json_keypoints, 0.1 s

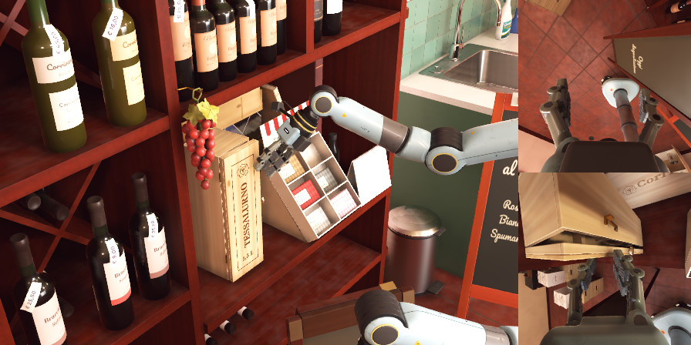R 758 -422 305, 67 4 -74, -58 -60 -55, 31. L 614 241 182, 0 0 -100, 0 -100 0, 104. Camera 813 937 1089, -3 -86 -51, -100 6 -4
{"right": {"points": [677.6, -427.1, 394.5, 772.5, -406.8, 319.5, 743.3, -437.5, 291.4]}, "left": {"points": [614.3, 240.9, 301.9, 614.3, 179.1, 181.8, 614.3, 303.0, 181.9]}}

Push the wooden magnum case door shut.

{"right": {"points": [686.2, -435.6, 390.0, 782.2, -416.0, 316.2, 755.0, -449.7, 289.5]}, "left": {"points": [614.5, 241.5, 301.3, 614.5, 179.6, 181.3, 614.4, 303.6, 181.3]}}
